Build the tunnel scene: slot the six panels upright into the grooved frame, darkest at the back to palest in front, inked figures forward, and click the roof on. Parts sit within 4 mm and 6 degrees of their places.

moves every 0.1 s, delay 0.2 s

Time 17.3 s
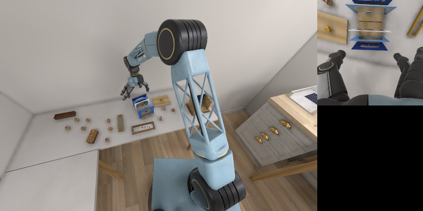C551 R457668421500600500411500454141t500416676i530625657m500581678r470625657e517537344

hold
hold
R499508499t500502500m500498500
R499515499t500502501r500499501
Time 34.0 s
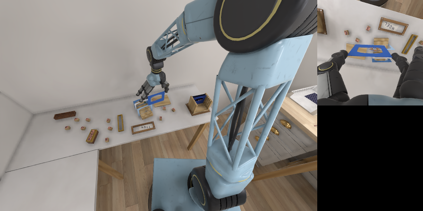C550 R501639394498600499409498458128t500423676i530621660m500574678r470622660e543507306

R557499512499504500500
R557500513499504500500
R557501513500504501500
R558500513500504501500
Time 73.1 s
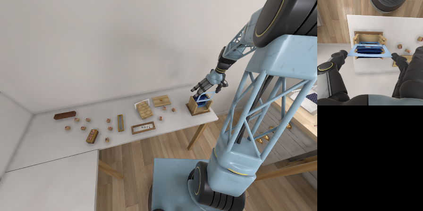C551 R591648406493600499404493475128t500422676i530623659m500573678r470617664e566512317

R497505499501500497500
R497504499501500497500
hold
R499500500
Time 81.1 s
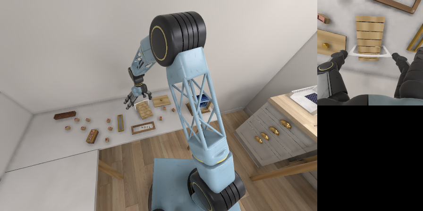C551 R464676407500600500411500453131t500422676i530623659m500576679r470624658e512530334

Rt500505500m500497500
Rm500496500
Rm500495500
R500497500t500498500i500499501m500499500r500499500
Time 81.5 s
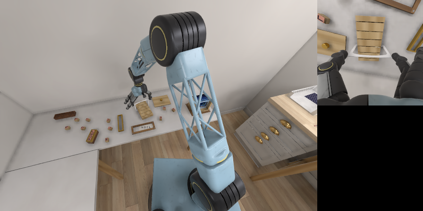C551 R464676407500600500411500453127t500424676i530625657m500575678r470624658e512530334

R500488500i500498501r500498502
R500477500t500499500i500498502r500498502
R501464500t500502500m500497501r500498502
R501457499i500498502r500499501
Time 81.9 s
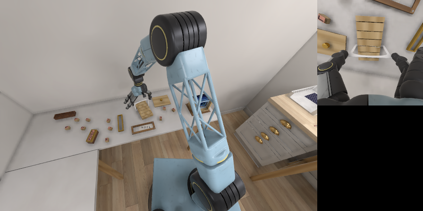C551 R464673407500600500411500453128t500423676i530623658m500574678r470623658e513528332

R503455500i500499501
R506459499t500501500m500498500
R512465500
R517469499
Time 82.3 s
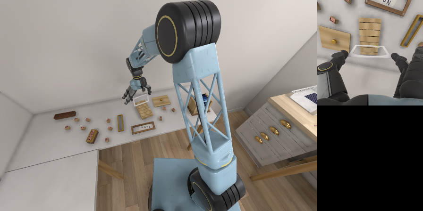C550 R464656407499600501411500453126t500424676i530622659m500573678r470622659e519522325

R523474499499501500500
R530477498499502500500
R538482498499503501500
R545486497
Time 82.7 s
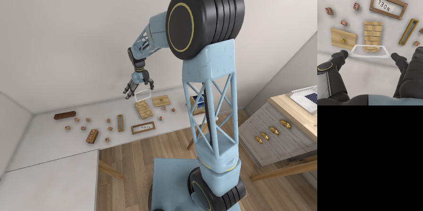C550 R472644407499600500411500454126t500424676i530622659m500573678r470622659e525516320

R550490498500503501500e519489485
R554494498499503500500
R556497497499503500500
R558499497499503501500
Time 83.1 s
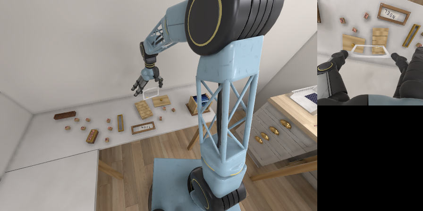C551 R490639406498600500409498458126t500424676i530622659m500573678r470622659e534512313

R559500497499503501500
R559500497499503500500
R558500497499503500500
R558500496500504501500
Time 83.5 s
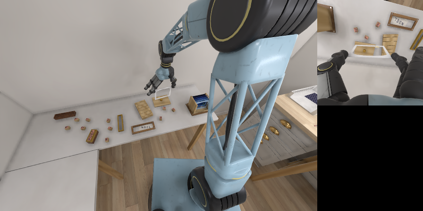C550 R514638405496600499408496461126t500424676i530622659m500573678r470622659e542509310

R558499497500504501500
R558500497499504500500
R558500498499503500500
R558500497499503500500
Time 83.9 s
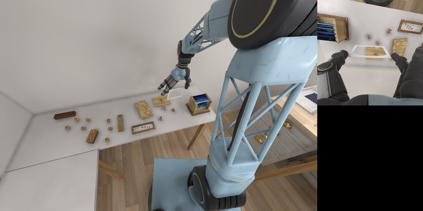C550 R538638404495600499406495466126t500424676i530622659m500573678r470622659e550507307

R559499496500503500500e512500500
R558500497500503500500e512501502
R558501497500503500500e513502505
R557503497499502500500
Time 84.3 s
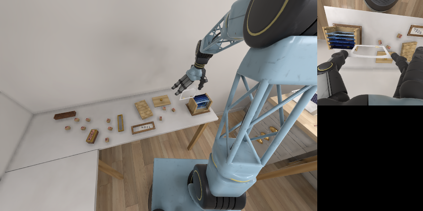C550 R562638403494600498405494470126t500424676i530622659m500573678r470622659e555507307

R553505497499502500500
R545509498500502500500
R532512498
R519513499
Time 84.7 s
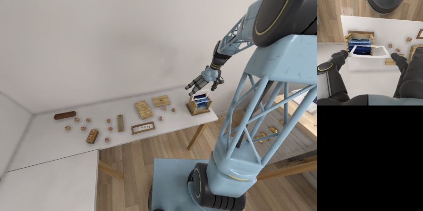C550 R584640402493600497404492473126t500424676i530622659m500573678r470622659e562509311

hold
R501503500
hold
hold
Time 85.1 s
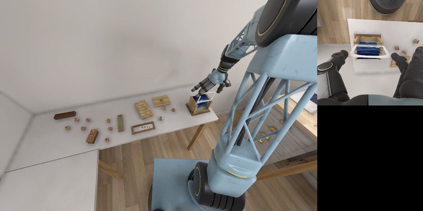C551 R591644402493600498404492474126t500424676i530622659m500573678r470622659e564510313

R500498501497500498500
R499497501494500497500
R499497501495500497500
hold
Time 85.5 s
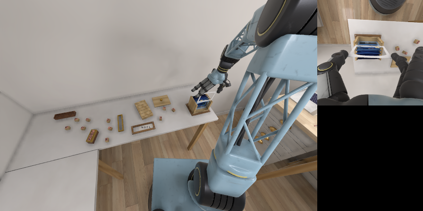C550 R591643402495600495404493474126t500424676i530622659m500573678r470622659e563511315

hold
hold
hold
R500502499499500499500
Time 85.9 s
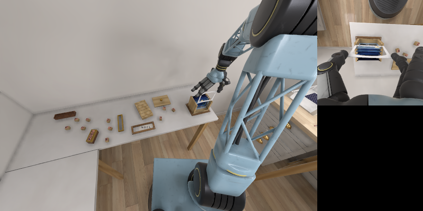C550 R591643402497600492404495474126t500424676i530622659m500573678r470622659e562511315

R500504499499501499500
R500506499499501499500
R500506500
R501505500
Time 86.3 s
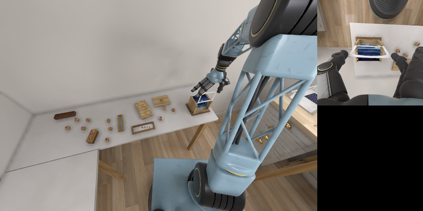C551 R591644402497600491403495475126t500424676i530622659m500573678r470622659e562512316

R502504500
R501504500500500499500
R499504499501500498500
R496504499501500497500
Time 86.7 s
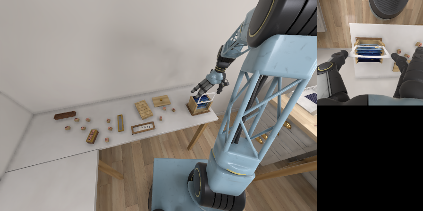C551 R592646402498600491403496475126t500424676i530622659m500573678r470622659e562512317

R496504499501500497500t500501500m500499500
R497505500501499497500t500503500i500502498m500497500r500502498
Rt500505500m500495500
R499501499500500499500i500502498m500495500r500502498
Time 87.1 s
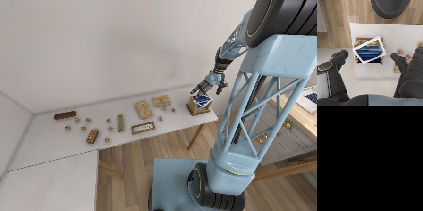C550 R591648402502600492403500475124t500424676i530622659m500572678r470622659e561512317

Rt500504500m500495500
Rt500503500m500495500r500503497
Rt500503500m500495500
Rt500503500m500495500
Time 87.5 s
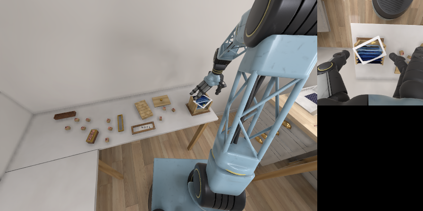C550 R590648401503600492403501475114t500429676i530622659m500566678r470622660e560512317

Rt500504500m500495500
Rt500504500m500495500
Rt500504500m500495500
Rt500504500m500495500
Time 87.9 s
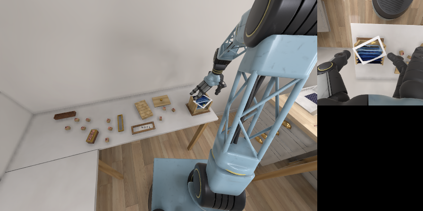C551 R590648401503600492403501475105t500432676i530622659m500560678r470621660e560512317

Rt500504500m500495500
Rt500505500m500495500
Rt500505500m500495500
Rt500505500m500495500
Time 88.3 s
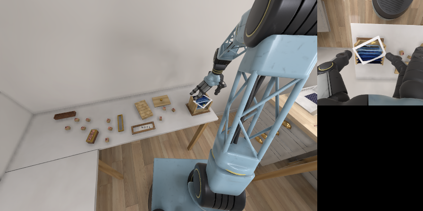C551 R590648401503600492403501475095t500436676i530622659m500555678r470621660e560512317

Rt500504500m500495500
Rt500504500m500495500
Rt500504500m500495500
Rt500504500m500495500
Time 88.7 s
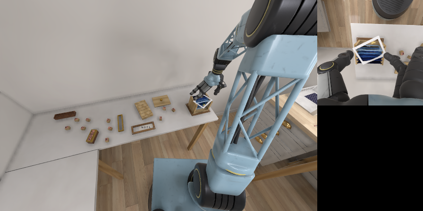C551 R590648401503600492403501475085t500441676i530622659m500549678r470621660e560512317

Rt500505500m500495500
Rt500505500m500495500
Rt500505500m500495500
Rt500505500m500495500
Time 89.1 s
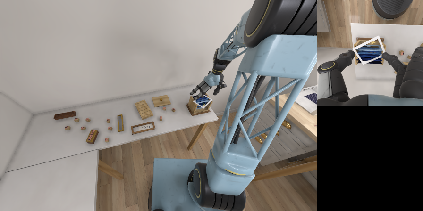C551 R590648401503600492403501475075t500445676i530622659m500544678r470621660e560512317

Rt500505500m500495500
Rt500505500m500495500
Rt500505500m500495500
Rt500505500m500495500
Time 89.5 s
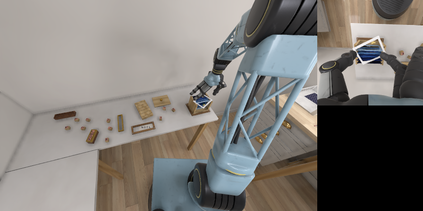C551 R590648401503600492403501475064t500450676i530622659m500538678r470621660e560512317

Rt500505500m500495500
Rt500505500m500495500
Rt500505500m500495500
Rt500505500m500495500
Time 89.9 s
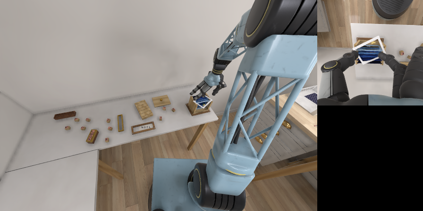C551 R590648401503600492403501475053t500455676i530622659m500532678r470621660e560512317

Rt500505500m500495500
Rt500505500m500495500
Rt500505500m500495500
Rt500505500m500495500
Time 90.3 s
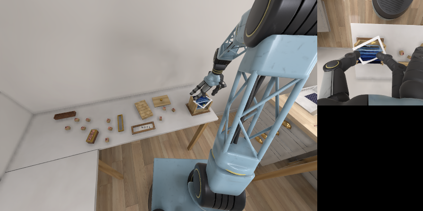C551 R590648401503600492403501475043t500461676i530622659m500527678r470621660e560512317

Rt500505500m500495500
Rt500505500m500495500
Rt500505500m500495500
Rt500505500m500495500
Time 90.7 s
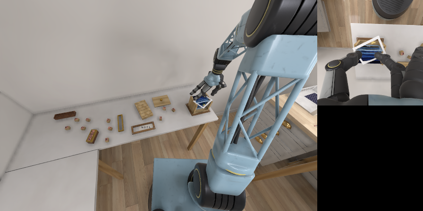C551 R590648401503600492403501475032t500466676i530622659m500521678r470621660e560512317

Rt500505500m500495500
Rt500505500m500495500
Rt500505500m500495500
Rt500505500m500495500
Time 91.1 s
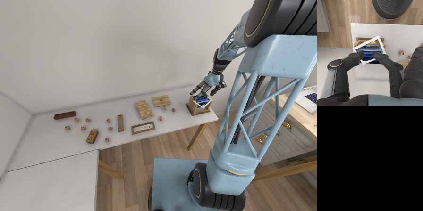C551 R590648401503600492403501475021t500471676i530622659m500515678r470621660e560512317

Rt500505500m500495500
Rt500505500m500495500
Rt500505500m500496500
Rt500505500
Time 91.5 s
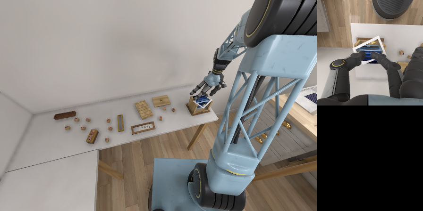C551 R590648401503600492403501475010t500477676i530622659m500510678r470621660e560512317

Rt500505500
Rt500504500i500503497m500507500r500505496
Rt500499500m500510500
R500500499501500500500t500495500m500513500r500503497
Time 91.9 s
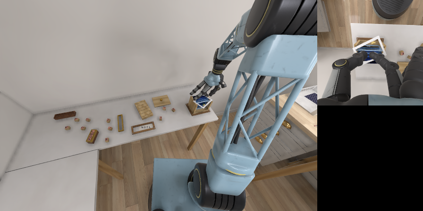C551 R590648401503600492403501475001t500482676i530622659m500507678r470621660e560512317

R499501499t500491500i500504496m500513500
R499501498501500501500t500489500m500513500
R499502499501500501500t500488500m500512500
R499502498t500487500m500512500
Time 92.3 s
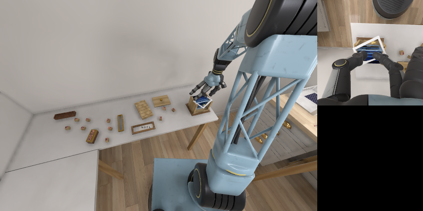C550 R590649401503600493403501475020t500477676i530622660m500521678r470625657e560512316

R498503497502500500500t500487500m500512500
R498503497t500487500m500512500
R498504496t500487500m500512500
R498504496501500501500t500487500m500512500
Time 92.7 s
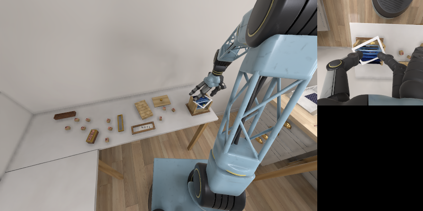C551 R589650400502600495403501474048t500463676i530622660m500535678r470625657e560511315

R497505496t500487500m500512500
R498504496502500501500t500487500m500512500
R497505495t500488500m500512500
R497505495501499500500t500488500m500512500
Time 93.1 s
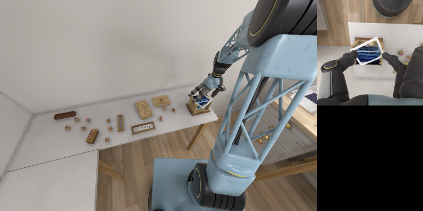C550 R588652399501600497403500474076t500449676i530622660m500549678r470625657e560511314

R496506495501499500500t500487500m500512500
R496506495t500487500m500512500
R497506495501500500500t500486500m500512500
R497505495t500488500m500512500
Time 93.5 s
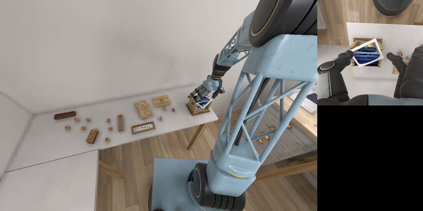C551 R587654397501600498404501474104t500436676i530622660m500563678r470625657e560510313

R496506495t500488500m500512500
R496506495t500492500
R497506496t500493499
R497505495
